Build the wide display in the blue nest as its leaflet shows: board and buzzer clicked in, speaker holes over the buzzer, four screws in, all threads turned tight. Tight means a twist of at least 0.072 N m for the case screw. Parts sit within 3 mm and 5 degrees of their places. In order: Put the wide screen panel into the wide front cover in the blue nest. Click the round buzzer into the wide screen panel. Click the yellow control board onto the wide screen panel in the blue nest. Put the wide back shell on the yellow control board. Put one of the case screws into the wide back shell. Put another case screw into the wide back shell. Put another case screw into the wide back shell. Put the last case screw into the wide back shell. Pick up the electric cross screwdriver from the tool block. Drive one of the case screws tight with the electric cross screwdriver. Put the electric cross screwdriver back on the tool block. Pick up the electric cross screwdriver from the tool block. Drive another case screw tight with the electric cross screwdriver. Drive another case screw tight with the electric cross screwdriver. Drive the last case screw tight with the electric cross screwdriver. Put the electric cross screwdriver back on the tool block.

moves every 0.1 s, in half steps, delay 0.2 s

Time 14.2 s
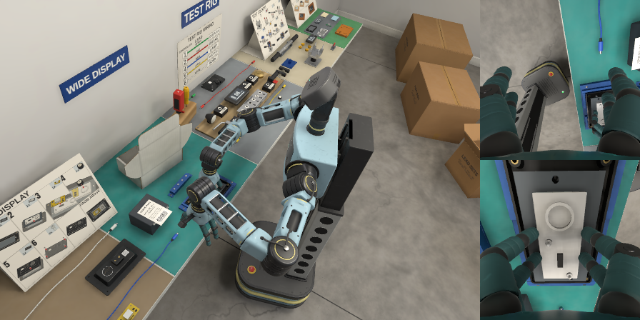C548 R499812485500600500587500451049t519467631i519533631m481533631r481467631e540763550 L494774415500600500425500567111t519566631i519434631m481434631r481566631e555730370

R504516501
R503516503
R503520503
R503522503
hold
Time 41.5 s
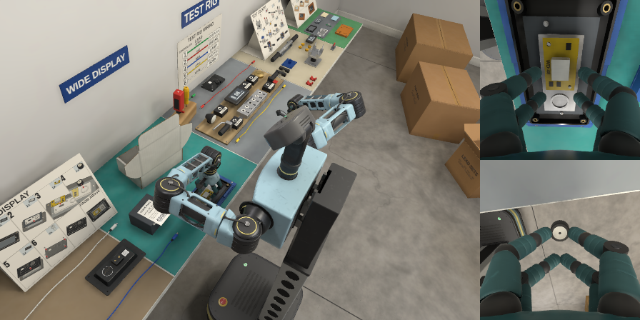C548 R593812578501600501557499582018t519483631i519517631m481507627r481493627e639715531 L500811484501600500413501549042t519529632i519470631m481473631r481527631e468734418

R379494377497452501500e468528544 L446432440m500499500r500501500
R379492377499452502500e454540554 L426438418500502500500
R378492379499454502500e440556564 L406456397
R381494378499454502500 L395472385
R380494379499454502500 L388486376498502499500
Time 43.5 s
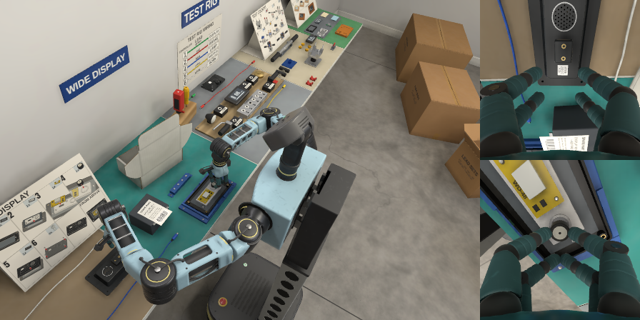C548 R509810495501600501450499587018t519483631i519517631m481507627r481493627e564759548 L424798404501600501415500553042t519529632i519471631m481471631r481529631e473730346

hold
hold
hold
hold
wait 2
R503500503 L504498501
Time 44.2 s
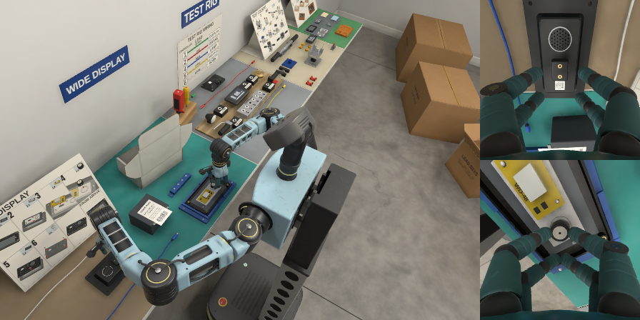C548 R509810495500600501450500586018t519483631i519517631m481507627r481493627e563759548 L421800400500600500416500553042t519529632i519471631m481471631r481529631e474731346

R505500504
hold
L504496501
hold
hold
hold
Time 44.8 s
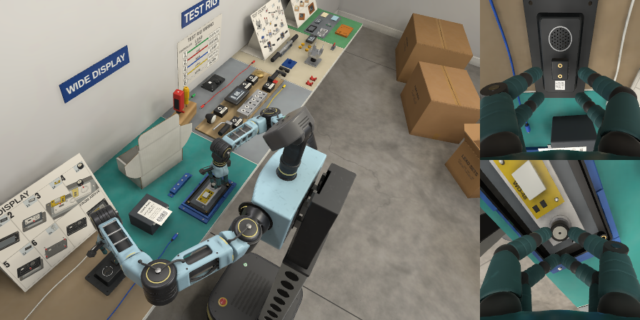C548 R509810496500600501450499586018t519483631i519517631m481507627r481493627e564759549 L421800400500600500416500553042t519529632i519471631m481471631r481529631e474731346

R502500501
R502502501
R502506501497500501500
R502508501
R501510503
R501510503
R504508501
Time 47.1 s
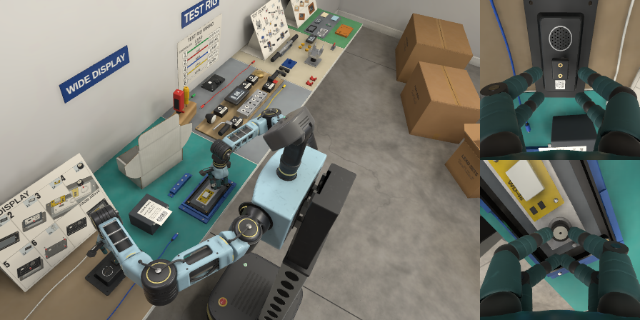C548 R509813496499600500450500586016t519485630i519517631m481505626r481495626e565760549 L421800400500600500416500553042t519529632i519471631m481471631r481529631e474731346

R502516501
hold
hold
R502512501
R502510501 L499500502
R502506501
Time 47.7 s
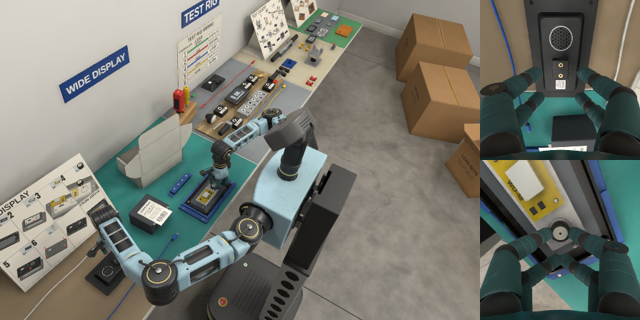C548 R509814496498600499450500586016t518485630i519517631m481505626r481495626e566760549 L421800400500600500416500553042t519529632i519471631m481471631r481529631e474731346

R502502501
R502500501
R502496501
R502494501
hold
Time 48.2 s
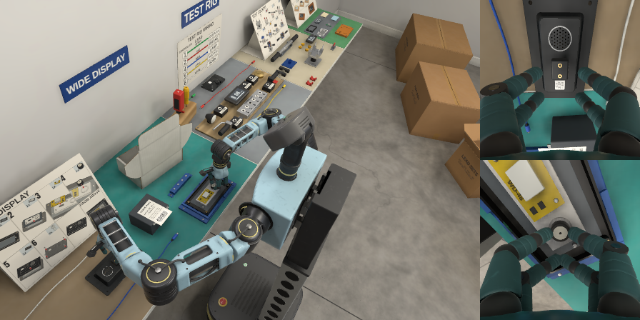C548 R509813496499600499450500586016t518485630i519517631m481505626r481495626e565760549 L421800400500600500416500553042t519529632i519471631m481471631r481529631e473731346

hold
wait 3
R502500501
R502502501
R502504501
hold
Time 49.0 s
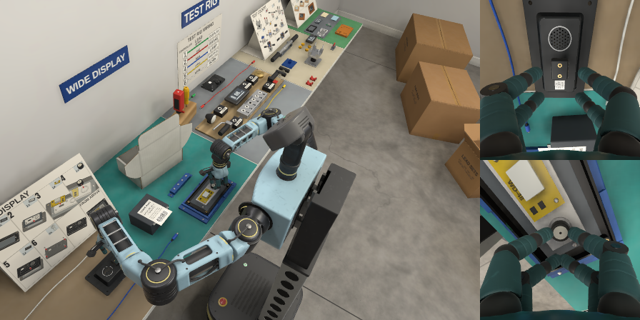C548 R509813496500600500450500586016t519485630i519517631m481505626r481495626e565759549 L421800400500600500416500553042t519529632i519471631m481471631r481529631e474731346

R502504501
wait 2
Rt500520491i500469484m500482489r500518489
Rt500507498i500489496m500494497r500506497
Rt500499500i500501500m500501500r500499500
Rt500497500i500503500m500503500r500497500
Rt500496500i500505500m500504500r500496500
Rt500488500i500511500m500515503r500485503
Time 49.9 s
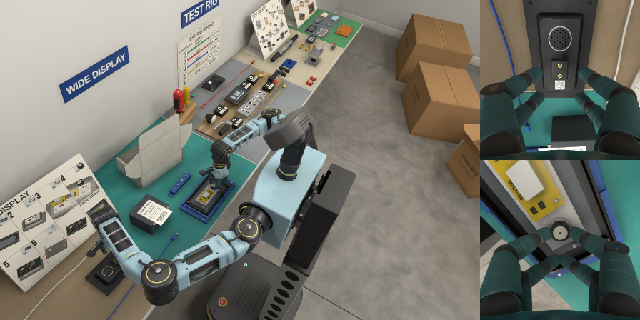C548 R509813496499600500450500586020t519483631i519519631m481507627r481493627e565760549 L421800400500600500416500553042t519529632i519471631m481471631r481529631e474731346

Rt500488500m500517503r500483503
Rt500494500i500505500m500515503r500485503
Rm500509502r500491502
Rm500505501r500495501
Rt500501500
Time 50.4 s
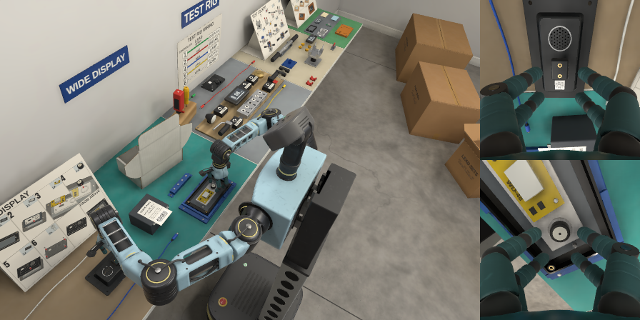C548 R509814496500600500450500586042t519471631i519528631m481524630r481476630e565760549 L421800400500600500416500553042t519529632i519471631m481471631r481529631e474731346

Rr500498500
Rm500501500
hold
R503498499
R503494499
R502490501
R503480505500502500500
R502470511500508500500
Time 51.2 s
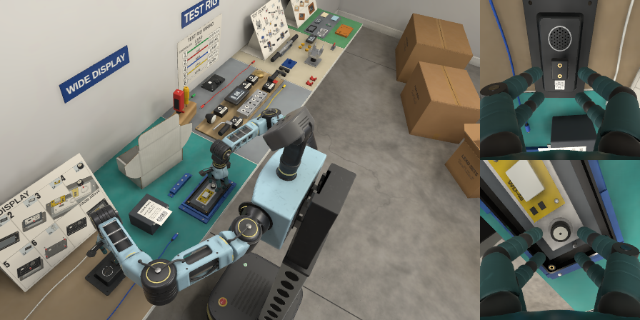C548 R509813496500600500450500586041t519472631i519528631m481528631r481472631e565760549 L421800400500600500416500553042t519529632i519471631m481471631r481529631e474731346

R504458533500524500500
R504454558500546500500
R505456592500574500500
R507460625500600500500
R510464647500620500500
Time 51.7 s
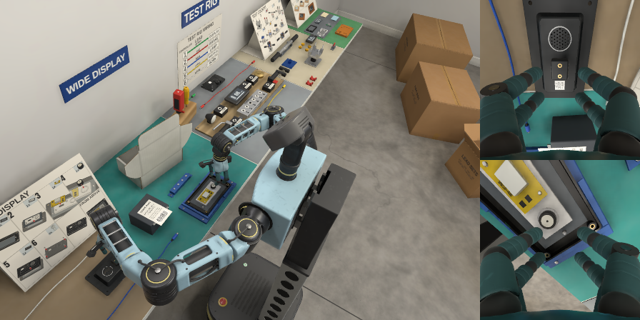C548 R509806502499600499464500593041t519472631i519528631m481528631r481472631e567757550 L421800400500600500416500553042t519529632i519471631m481471631r481529631e474731346

R519466656500630500500
R537466654501634498500
R556466646501636498500
R583466636503638499500
R602466623503636499500
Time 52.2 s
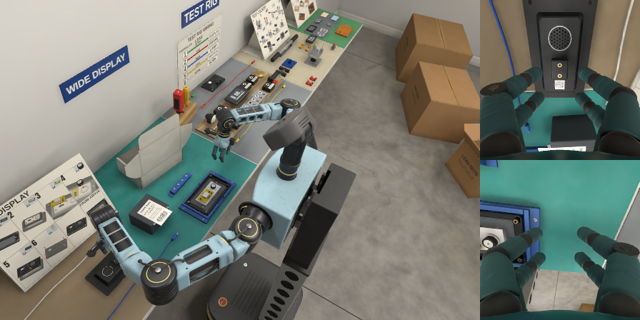C548 R512799531499600499547501588041t519472631i519528631m481528631r481472631e583750556 L421800400500600500416500553042t519529632i519471631m481471631r481529631e474731346

R607468608503626499500
R600472591501610498500
R580478569501584498500
R557484549501560498500
R533490526501534498500
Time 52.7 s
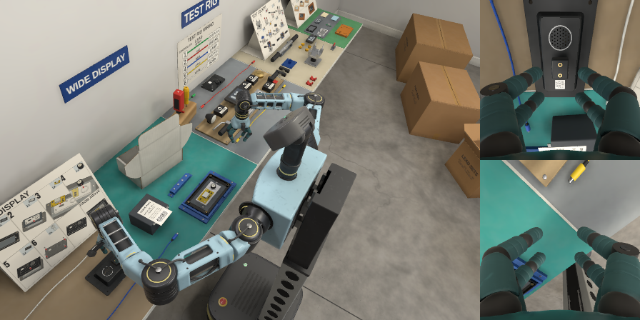C548 R532793554499600500598501519041t519472631i519528631m481528631r481472631e607739555 L421800400500600500415500553042t519529632i519471631m481471631r481529631e474731346

hold
hold
hold
hold
hold
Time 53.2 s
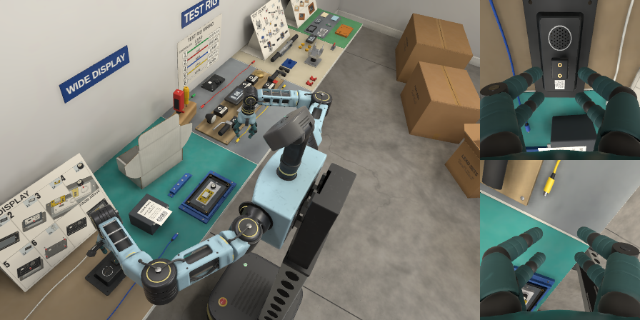C548 R537791559500600500600500499041t519472631i519528631m481528631r481472631e614734553 L421800400500600500416500553042t519529632i519471631m481471631r481529631e473731346

hold
hold
R501500498
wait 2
Rt500498501i500502501m500502501r500498501
Rt500489503i500511503m500512503r500489503
Rt500478503i500524503m500525503r500475503
Rt500471500i500532500m500532500r500468500
Rt500474497i500527497m500527497r500472497
Rt500484497m500517497r500483497
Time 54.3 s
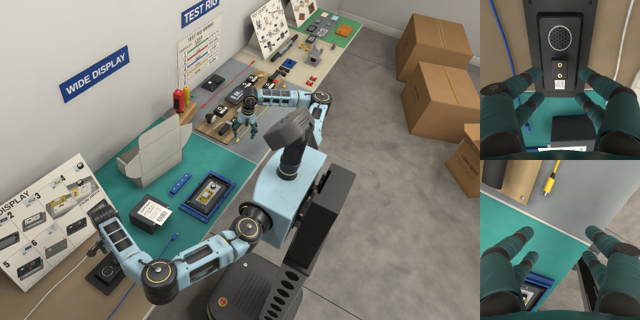C548 R537792559500600500600500499073t518455634i519544635m481544634r481456634e613735553 L421800400500600500416500553042t519529632i519471631m481471631r481529631e474731346

hold
hold
hold
Rt500512500i500489500m500488500r500512500 L503504499
L503510499
Rt500511499i500489499m500489499r500511499 L503522499
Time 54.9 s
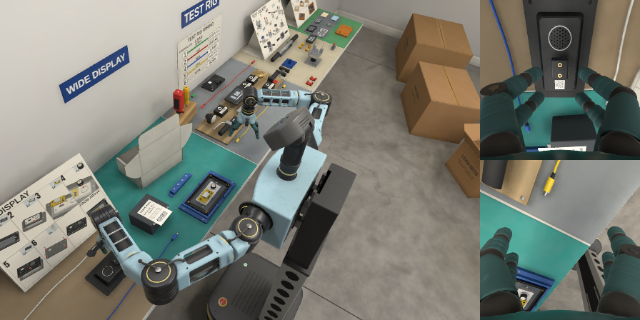C548 R537792559500600500600500499112t518434631i519565631m481566631r481434631e613735553 L421800400500600500416500553042t519529632i519471631m481471631r481529631e474731346

Rt500510499i500490499m500490499r500510499 L501530498
Rt500511496i500489499m500489499r500511499 L501538498
Rt500513489i500488493m500488493r500512493 L501544496502498501500
Rt500518483i500487487m500487487r500513487 L503542497
Rt500515485i500484483m500484483r500516483 L503538497
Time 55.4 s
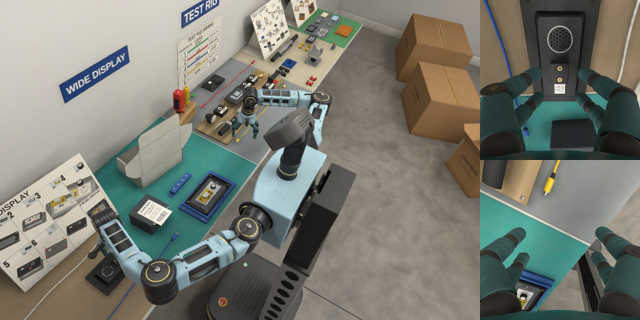C548 R537792559500600500600500499079t518454630i519549631m481549631r481451631e613735553 L421804400500600500415500553042t519529632i519471631m481471631r481529631e473732347

Rt500510490i500487486m500487486r500513486 L501532498
Rt500508494i500490489m500490489r500510489 L501526498
Rt500508497i500491494m500491494r500509494 L501518498
Rt500509499i500492497m500492497r500509497 L503510499
Ri500490499m500490499r500510499
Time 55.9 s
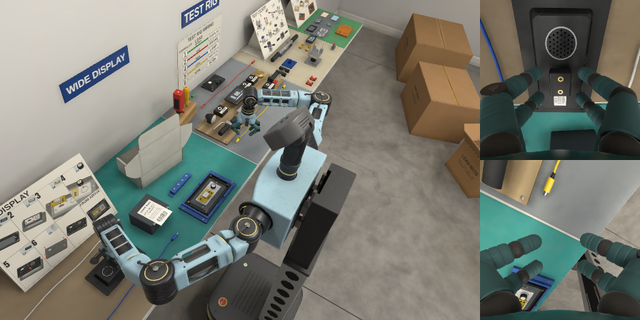C548 R537792559500600500600500499037t519475611i519528612m481528612r481472612e613734553 L421812400500600500415500553042t519529632i519471631m481471631r481529631e472734348

Rt500505499i500494499m500494499r500506499 L502502501
Rt500505499i500494499m500494499r500506499
Rt500502500r500503500
Rt500502499i500496498m500496498r500504498
Rt500501500i500497500m500497500r500503500
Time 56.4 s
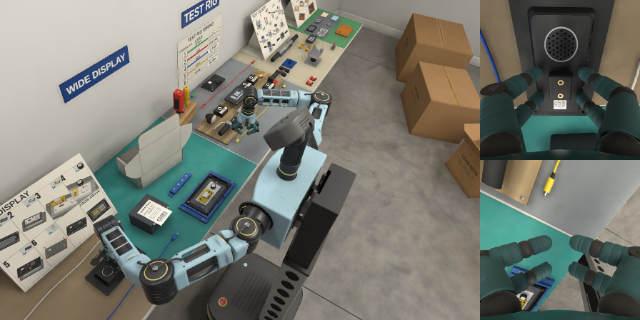C548 R537792559500600500600500499015t519485609i519517609m481517609r481483609e613735553 L421814400500600501415500553042t519529632i519471631m481471631r481529631e472734348

Rt500503499i500496498m500496498r500504498
Rt500500501i500500501m500500501r500500501
Ri500500501m500500501r500500501 L501500496
hold
hold
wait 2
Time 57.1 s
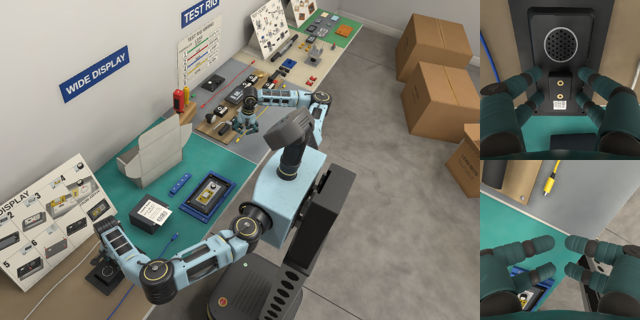C548 R537792559500600500600500499009t519487609i519513609m481513609r481487609e613735553 L421814400500600501415500553042t519529632i519471631m481471631r481529631e472735348

Lt500494500i500505500m500505500r500495500
hold
Lt500500499i500502500m500505500r500495500
Li500499500m500505500r500495500
Lt500503500i500498500m500505500r500495500
Lm500505500r500495500
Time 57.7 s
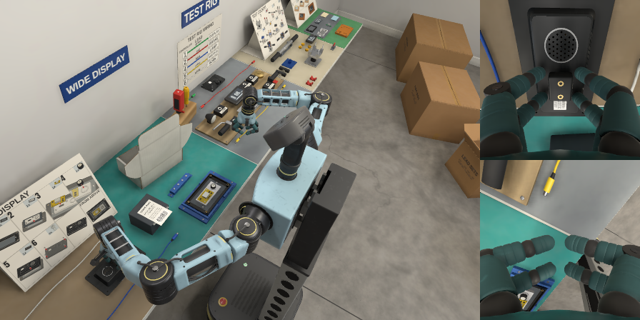C548 R537792559500600500600500499009t519487609i519513609m481513609r481487609e613735553 L421814400500600501415500553035t519526631i519475631m481476631r481524631e472735348

Lm500502500r500501500
Lt500494498i500510497m500509497r500491497
Lt500488496i500520494m500518493r500482493
Lt500484495i500525491m500524490r500475490
Li500519493
Lt500489497
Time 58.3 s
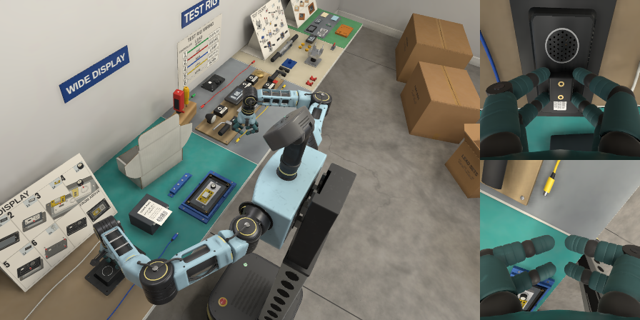C548 R537792559500600500600500499009t519487609i519513609m481513609r481487609e613735553 L421814400500600501415500553025t519522629i519481629m481480631r481521631e472735348

Lt500492498i500514495m500519492r500479492
Lt500495499i500511496m500516494r500483494
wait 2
L502496501
hold
L502490501
L503482499
L504466501500506500500
Re496502501 L508446507500516500500e503480497
L515424518500532500500t500493498i500512496m500517493r500481493
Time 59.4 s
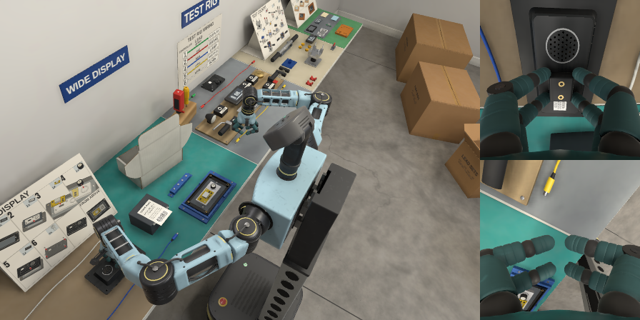C548 R537792559500600500600500499009t519487609i519513609m481513609r481487609e613735553 L421812400500600501415499553025t519522630i519481629m481481631r481521631e472734348

L526404530500554500500t500491497i500514495m500519492r500479492
L541394548500574500500t500490497i500517494m500522491r500477491
L557398570500594500500t500489497i500518493m500523490r500475490
L573418590498606499500
L588444610498612499500
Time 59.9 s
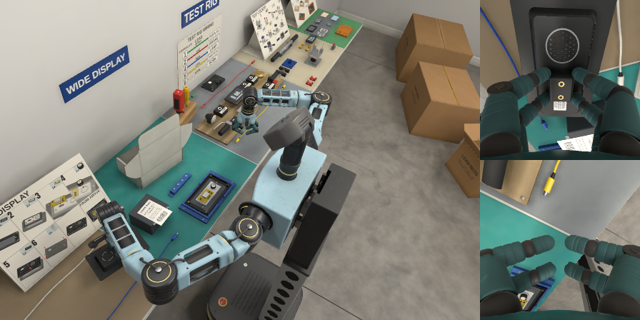C548 R537792559500600500600500499009t519487609i519513609m481513609r481487609e613735553 L425796406500600501436499577024t519522629i519482629m481481630r481521631e474730346

L599468624498614499500e468474559
L607484633500616500500
L610492636501616498500
L614498638501616498500
L614500638501614498500
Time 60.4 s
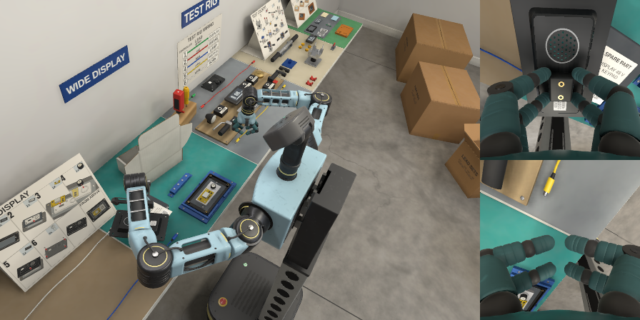C548 R537792559500600500600500499009t519487609i519513609m481513609r481487609e613735553 L443786429499600500509500600024t519522629i519482629m481481630r481521631e469725355

L616500638501616498500
L613500640503616499500e480490641
L615498640503616499500
L614500638503614499500
L614504638503614499500
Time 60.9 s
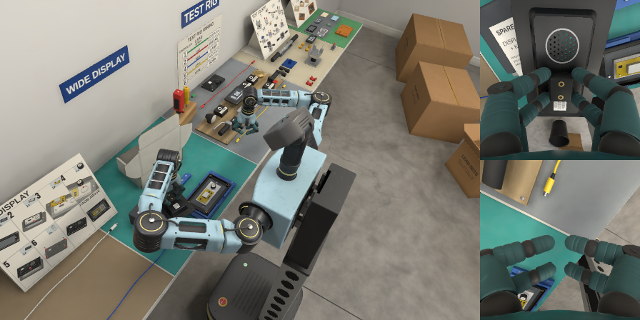C548 R537792559500600500600500499009t519487609i519513609m481513609r481487609e613735553 L465786457500600499578501562024t519522629i519482629m481481630r481521631e462723378

L608518631503614499500
L602536623503612499500
L588554603503602499500
L570566581503588499500
L551562555503566499500
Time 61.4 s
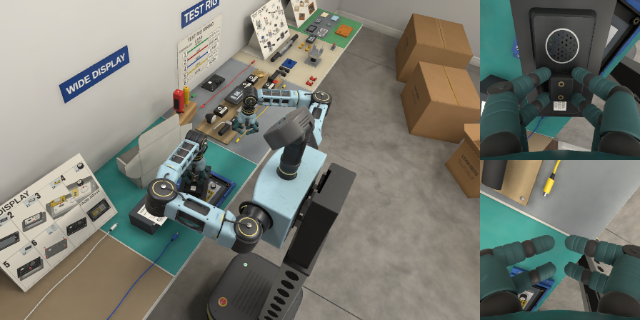C548 R537792559500600500600500499009t519487609i519513609m481513609r481487609e613734553 L486790484500600499599500488024t519522629i519482629m481481630r481521631e465724408

L533550534504544499500
L518532517504524499500
hold
L504506501
L503502499500502500500
